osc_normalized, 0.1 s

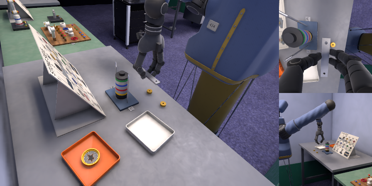R 582 -17 961, -1 0 -100, -100 -1 1, 18, tips 0 -22 176, 15 19 178, -15 19 178. Base. Camera 968 431 1347, -47 -60 -65, -82 56 8

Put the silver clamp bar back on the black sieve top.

[0.077, -0.057, 0.073, 0.000, 0.000, 0.000, 0.96, 0.000, 0.000, 0.000, 0.000, 0.000, 0.000, 0.000, 0.000, 0.000, 0.000, 0.000, 0.000]
